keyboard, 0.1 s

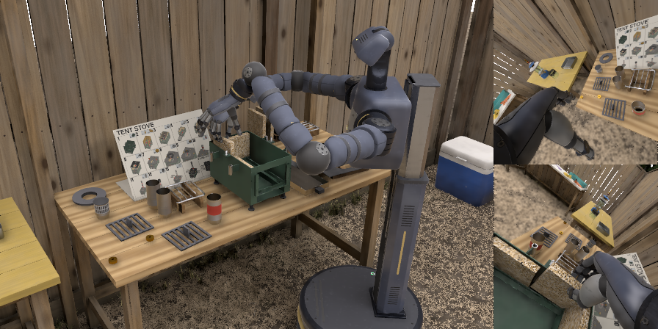R -90 877 1917, -1 99 -11, -77 -8 -63, 15, tips 15 32 124, 21 62 125, 4 61 125, -12 60 121, -28 60 109. L -79 662 1502, 0 100 0, 100 0 -7, 96, tips 15 12 123, 21 -106 124, 4 -106 125, -13 -107 122, -28 -104 102. Base. Camera 1836, 0 46 89, 100 -1 0

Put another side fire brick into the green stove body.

R> d2 f7 s2 i1 x15
